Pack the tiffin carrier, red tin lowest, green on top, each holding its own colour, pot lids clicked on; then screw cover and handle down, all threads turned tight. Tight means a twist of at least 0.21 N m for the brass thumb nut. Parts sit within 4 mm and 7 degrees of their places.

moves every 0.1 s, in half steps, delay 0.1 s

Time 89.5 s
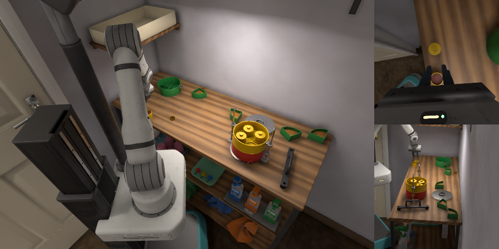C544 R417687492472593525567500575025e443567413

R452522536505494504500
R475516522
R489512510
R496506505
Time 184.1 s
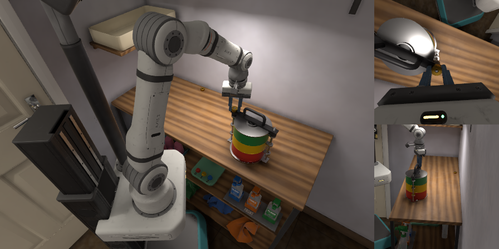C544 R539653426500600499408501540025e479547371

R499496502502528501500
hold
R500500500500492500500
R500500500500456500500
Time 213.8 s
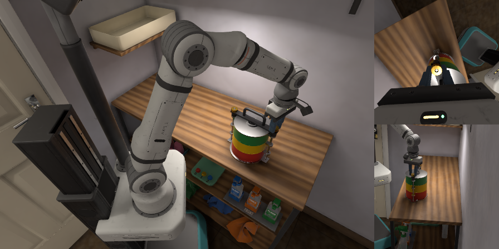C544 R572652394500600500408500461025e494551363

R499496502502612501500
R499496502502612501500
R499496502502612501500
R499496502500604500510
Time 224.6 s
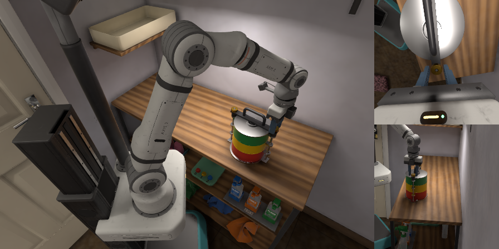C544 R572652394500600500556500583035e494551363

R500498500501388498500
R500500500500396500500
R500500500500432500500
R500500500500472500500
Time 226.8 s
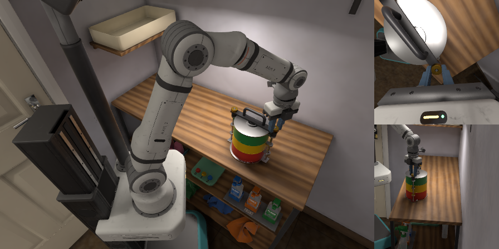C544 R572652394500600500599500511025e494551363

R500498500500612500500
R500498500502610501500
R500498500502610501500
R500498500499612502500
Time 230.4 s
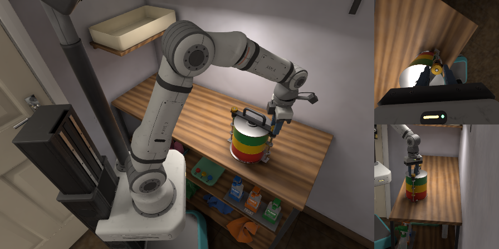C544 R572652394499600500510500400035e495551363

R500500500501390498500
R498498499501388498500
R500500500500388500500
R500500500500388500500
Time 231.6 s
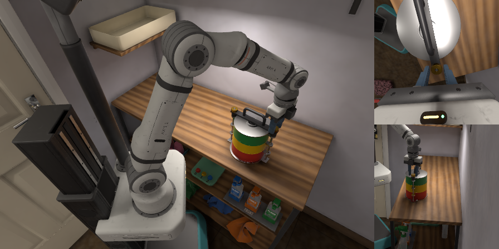C544 R572652394500600500564500577035e494551363

R498498499501388498500
R500500500500394500500
R500500500500432500500
hold
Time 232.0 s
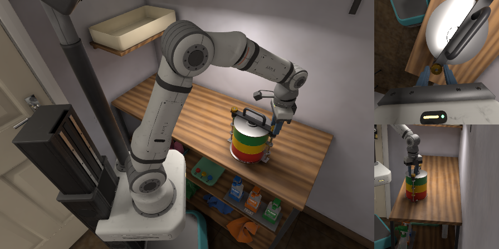C544 R572652394500600500495500600035e495551363

R498500499500496500500
hold
R500500500
hold
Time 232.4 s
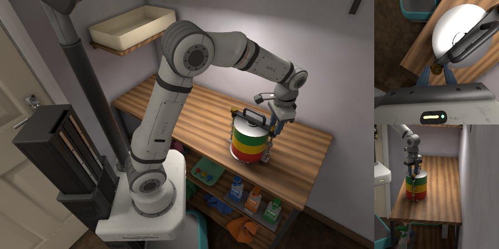C544 R572652394500600500490500599035e494551363

hold
R500500500500500500478
hold
hold
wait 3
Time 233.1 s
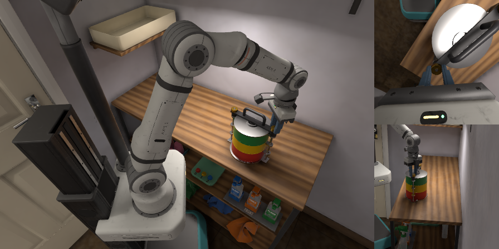C544 R572652394500600500490500599025e495551363

R500500500500508500500
R500500500500544500500
R500500500500584500500
R500500500500606500500
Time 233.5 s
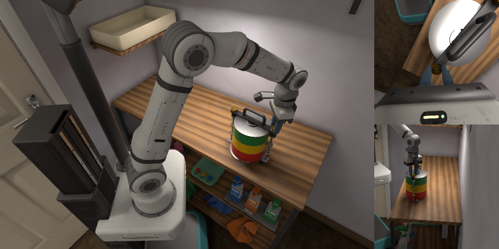C544 R572652394500600500519500598025e494551363

R500500500500610500500
R500500500500612500500
R498500499499612502500
R498500499499612502500
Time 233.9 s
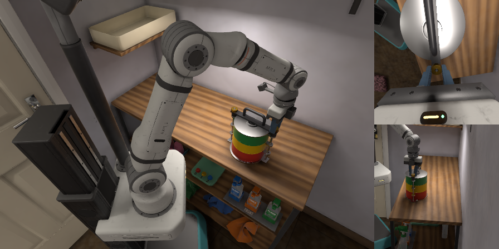C544 R572652394500600500583500556025e494551363

R498500499499610502500
R498500499499610502500
R498500499499612502500
R498500499499612502500
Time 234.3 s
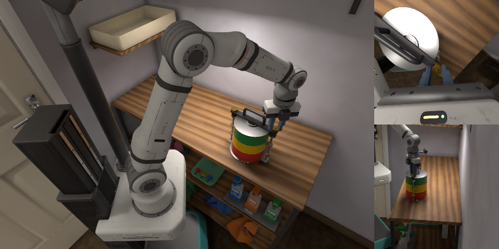C544 R572652394501600500600499492025e494551363

R498500499501612503500
R498500499501612503500
R498500499501612503500
R498500499501612503500
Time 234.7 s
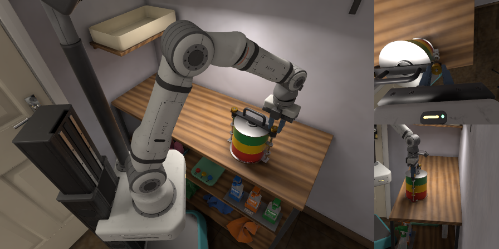C544 R572652394501600500564499423025e494551363

R498500499501612503500
R498500499501612503500
R500500500501610503500
R500500500501610503500
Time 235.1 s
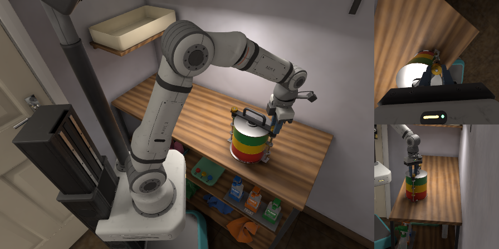C544 R572652394500600500482500402025e494551363

R500500500502612501500
R500498500502612501500
R500498500502612501500
R500498500500612500500
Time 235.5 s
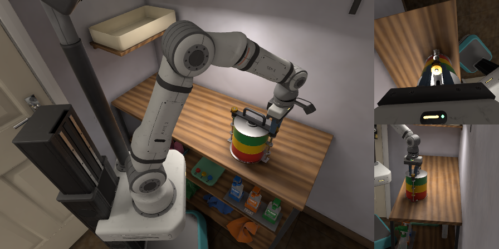C544 R572653394500600500424500435025e495551363

R500498500500612500500
R500498500500612500500
R500498500500610500500
R500498500500610500500
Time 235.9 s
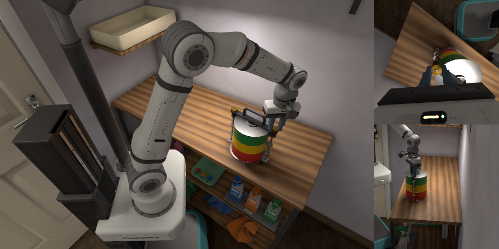C544 R572653394500600500400500509025e494551363

R500498500500604500510
R500498500500568500500
R500498500500528500500
hold
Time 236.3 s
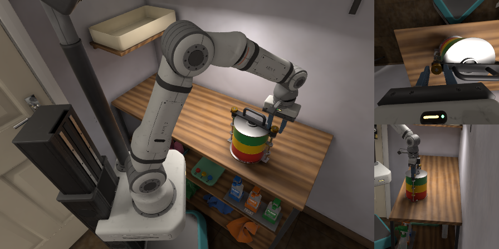C544 R572652394501600500422501563035e494551363

R498500499500494500500
R498500499500456500500
R500500500500416500500
R500500500500394500500
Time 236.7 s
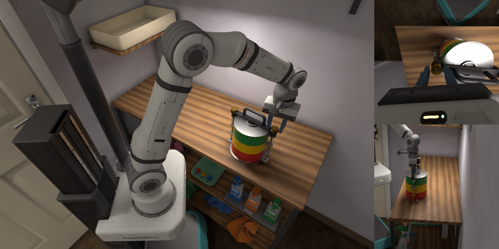C544 R572652394501600500408501538035e494551363

R500500500500390500500
R498500499500388500500
R500500500500388500500
R500500500500388500500
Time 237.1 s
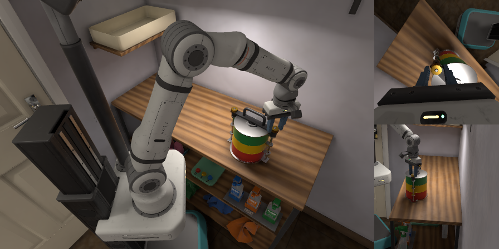C544 R572652394500600500407500462035e494551363

R500500500500388500500
R500500500500388500500
R500500500500388500500
R500498500500390500500
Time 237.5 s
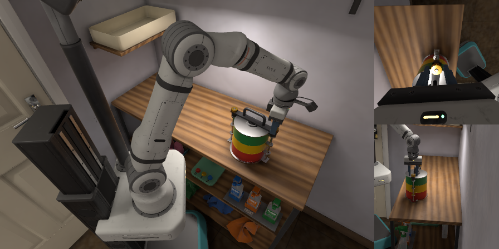C544 R572653394500600500462500408035e495551363

R498498499500390500500
R500500500500388500500
R500500500500388500500
R500500500500388500500
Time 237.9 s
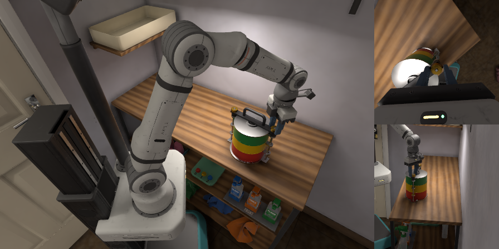C544 R572653394500600500538500408035e495551363

R500498500500390500500
R500500500501390498500
R500500500501388498500
R498500499500388500500
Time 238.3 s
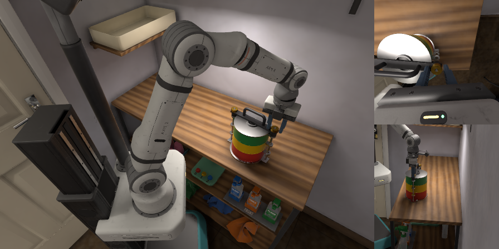C544 R572653394500600500592500461035e494551363

R500498500500388500500
R500500500500388500500
R500500500500390500500
R500500500500390500500
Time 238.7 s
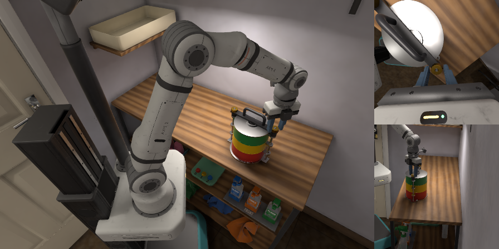C544 R572652394500600500596500529035e494551363

R500500500501388498500
R500500500501388498500
R498498499500388500500
R500500500500388500500
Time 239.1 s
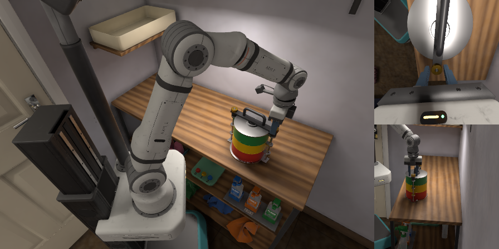C544 R572652394500600500547500588035e494551363

R500500500500396500500
R500500500500434500500
R500498500500472500500
hold
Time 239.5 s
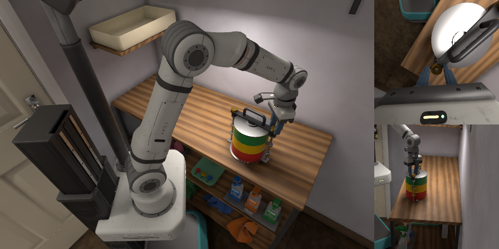C544 R572652394500600500490500600035e494551363

hold
R500502500
R500502500500502500478
hold
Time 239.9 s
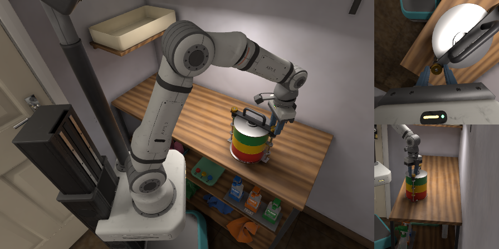C544 R572653394500600500489500599035e494551363

hold
hold
hold
hold
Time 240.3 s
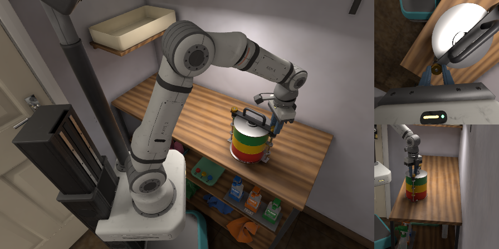C544 R572653394500600500490500600026e495551363

R500500500500506500500
R500500500500542500500
R500500500500582500500
R500500500500604500500
R500500500500608500500
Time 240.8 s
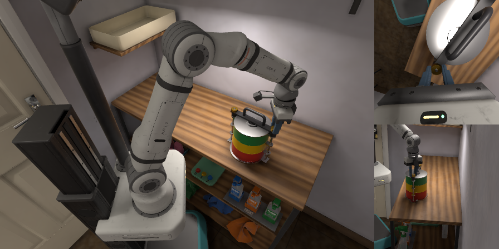C544 R572653394500600500527500596026e495551363

R500500500500608500500
R500500500500608500500
R500500500500608500500
R500500500499608502500
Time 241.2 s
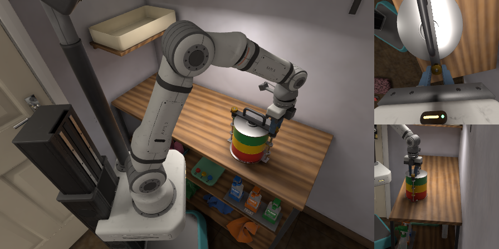C544 R572653394500600500586500551026e494551363

R500500500499608502500
R500500500500608500500
R500500500500608500500
R500500500500608500500
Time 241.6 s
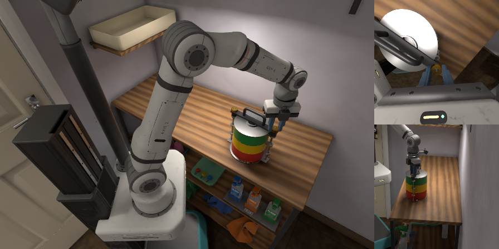C544 R572653394500600500599500487026e495551364

R500500500499608502500
R500500500500610500500
R500500500500610500500
R498500499500606500500
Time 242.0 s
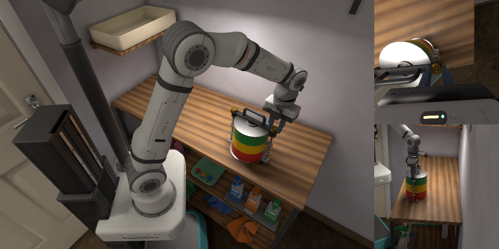C544 R572653394500600499562500422025e495551364

R498498499502588501500
R498498499502570501500
R498498499500560500500
R498498499500558500500
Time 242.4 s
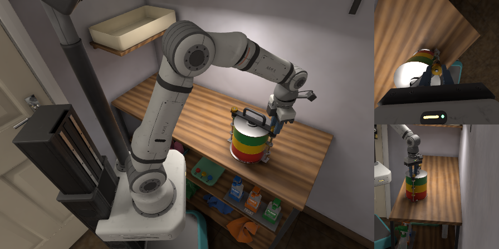C544 R572653394500600500499500400025e495551363

R498498499500558500500
R498498499500556500500
R498498499500544500500
R498498499500530500500
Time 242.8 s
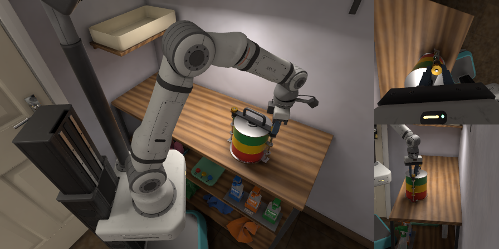C544 R572653394500600500461500408025e495551363

R500500500500494500500
hold
hold
hold
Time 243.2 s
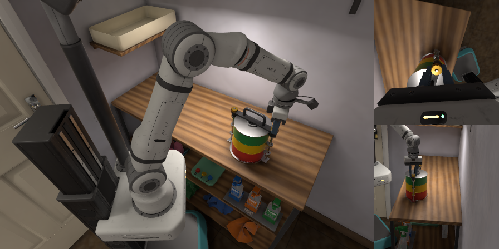C544 R572653394500600500460500408025e495551363

hold
R500500500500510500500
R500500500500522500500
R500500500500530500500
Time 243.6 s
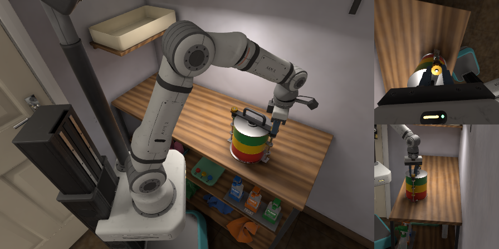C544 R572653394500600500458500409025e495551364

R500500500500532500510
R500500500500522500500
hold
hold
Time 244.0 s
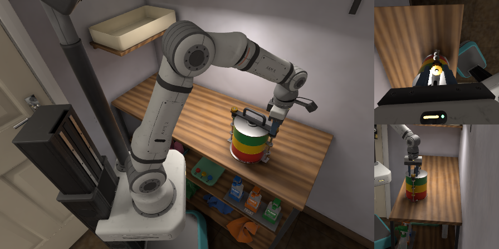C544 R572653394500600500443500418035e495551364

R498496499
R498482499
R497466501
R496452505500496500500
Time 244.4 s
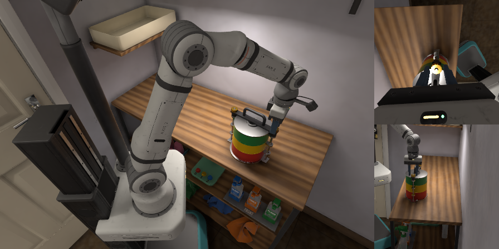C544 R572650394500600500443500418035e493550363

R492446514500490500500
R478446530500476500500
R462450547500462500500
R444460559500450500500
